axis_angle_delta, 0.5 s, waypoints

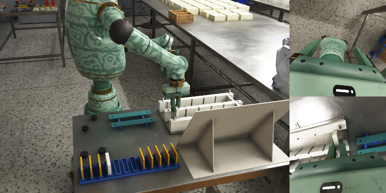R 287 -537 900, 0 -1 -100, -100 0 0, 11. L 412 13 836, 0 0 -100, 0 -100 0, 110. Base. Camera -110 -1563 1545, 21 86 -47, 97 -24 1

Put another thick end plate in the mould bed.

right position: 0.0 -0.1 -3.3; rotation: 0.12 0.39 -0.91 0.6; gripper: 0.0
left position: 0.0 0.0 0.0; rotation: -0.22 -0.52 -0.82 0.1
base: 0.0 0.0 0.0
